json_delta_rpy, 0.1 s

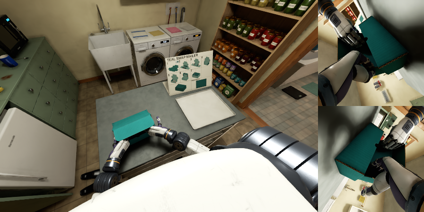R 436 -105 110, 99 -4 -15, 4 100 0, 83, tips 15 -2 125, 21 96 126, 4 96 125, -12 96 122, -28 96 106. L 420 95 113, 97 19 -14, -19 98 0, 0, tips 15 -40 123, 21 -52 124, 4 -52 123, -12 -50 120, -27 -52 109. Base. Head -23 53. Camera 118 -29 682, 56 -23 -80, -39 -92 0

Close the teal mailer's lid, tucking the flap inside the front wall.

{"right": {"position": {"x": -0.6, "y": 0.2, "z": 0.1}}}
